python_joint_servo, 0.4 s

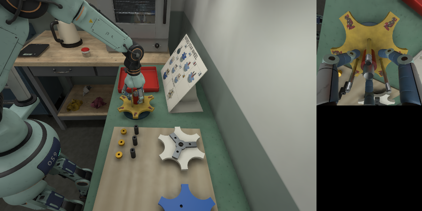R joints -31 32 98 -4 46 30, 439 268 87, -1 -1 -100, 100 6 -1, 46, tips 0 -31 146, 27 15 147, -26 15 147. Torso joints 315. Base. Camera 539 -347 631, 2 72 -70, 100 0 3
arm.servo_j([-0.546, 0.561, 1.717, -0.061, 0.804, 0.529])
arm.gripper.move(0.046)
arm.move_thumb(0.000, -0.031, 0.146)
arm.move_index(0.027, 0.015, 0.147)
arm.move_middle(-0.026, 0.015, 0.147)
torso.move(0.315)
base.move(0.000, 0.000, 0.000)

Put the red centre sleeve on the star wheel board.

arm.gripper.move(0.013)
arm.move_thumb(0.000, -0.023, 0.146)
arm.move_index(0.018, 0.010, 0.145)
arm.move_middle(-0.018, 0.010, 0.145)
